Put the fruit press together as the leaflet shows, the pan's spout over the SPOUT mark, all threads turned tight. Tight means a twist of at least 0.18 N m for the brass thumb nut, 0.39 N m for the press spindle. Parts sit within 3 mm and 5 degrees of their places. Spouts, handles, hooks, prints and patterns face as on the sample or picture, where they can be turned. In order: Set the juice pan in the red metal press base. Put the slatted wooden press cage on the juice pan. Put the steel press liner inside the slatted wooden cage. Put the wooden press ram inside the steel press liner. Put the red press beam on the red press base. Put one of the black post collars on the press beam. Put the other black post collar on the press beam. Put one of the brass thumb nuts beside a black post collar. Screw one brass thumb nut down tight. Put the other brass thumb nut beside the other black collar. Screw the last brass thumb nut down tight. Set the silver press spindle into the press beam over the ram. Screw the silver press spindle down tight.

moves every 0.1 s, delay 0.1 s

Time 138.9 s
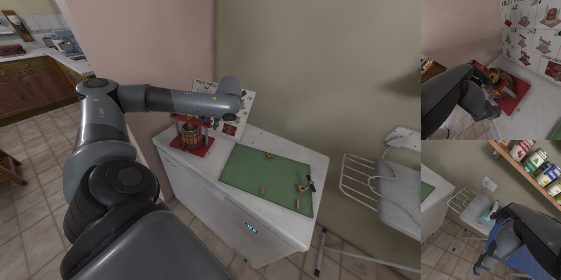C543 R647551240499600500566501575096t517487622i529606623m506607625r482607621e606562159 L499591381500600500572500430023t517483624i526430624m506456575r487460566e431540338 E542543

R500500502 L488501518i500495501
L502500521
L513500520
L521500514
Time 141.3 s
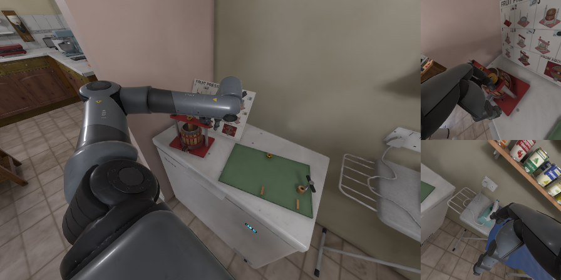C543 R647552240499600500566501575096t517487622i529606623m506607625r482607621e606563159 L500592381500600500572500430023t517483624i526430625m506456575r487460566e431541338 E542543

L485502516i500494500
R501500501 L499501521
L510500521i500497501
L519499515e517510511
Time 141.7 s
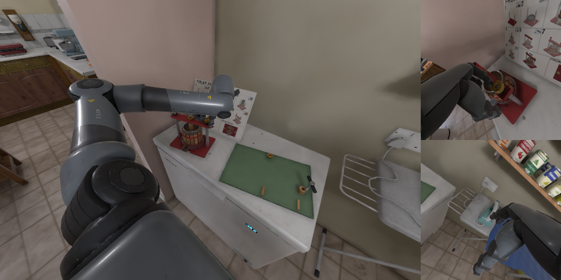C543 R647551240500600500566500575096t517487622i529606623m506607625r482607621e607563159 L496592387500600499573500431027t517482624i526422625m506456575r487460566e429539336 E542543

R501501499 L525500507i500502500e521510512
L522500495i499504500
L514499485i499504499
L501499480
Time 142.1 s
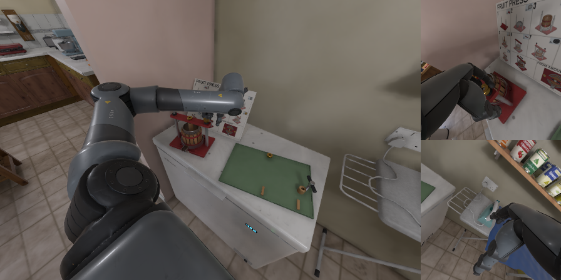C543 R647552240500600499566501575096t517487622i529606623m506607625r482607621e606563158 L504592388500600499572500431027t517482624i526423625m506456575r487460566e435543340 E542543

R499499500 L490500479
L480501484
L475501492
R498499502 L476502504i500494501
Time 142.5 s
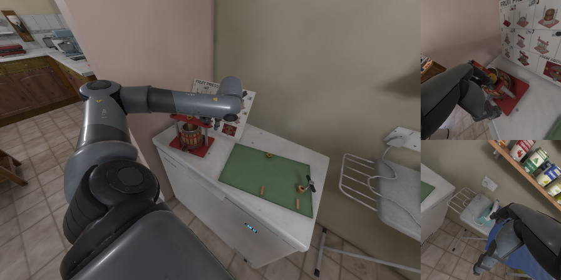C543 R647552240499600500566501575096t517487622i529606623m506607625r482607621e606562159 L500592381500600500572500430023t517483624i526430624m506456575r487460566e431541338 E542543

L483502515i500494501
R500500502 L496501522
R501500500 L509500522i500499500
L519500515i500501500
